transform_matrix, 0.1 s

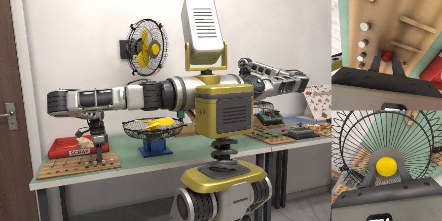R 327 -435 237, 0 0 -100, 65 76 0, 54. L 384 376 22, 0 0 -100, 100 -1 0, 29. Base. Camera -711 476 407, 91 -37 -16, -38 -92 -4
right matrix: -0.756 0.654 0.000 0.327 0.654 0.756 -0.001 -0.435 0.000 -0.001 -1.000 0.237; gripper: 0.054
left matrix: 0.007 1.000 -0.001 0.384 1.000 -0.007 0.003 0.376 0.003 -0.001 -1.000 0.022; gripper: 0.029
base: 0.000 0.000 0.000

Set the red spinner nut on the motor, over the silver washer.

right matrix: -0.756 0.654 0.000 0.327 0.654 0.756 -0.001 -0.434 0.000 -0.001 -1.000 0.238; gripper: 0.044
left matrix: 0.008 1.000 -0.001 0.384 1.000 -0.008 0.002 0.376 0.002 -0.001 -1.000 0.028; gripper: 0.000
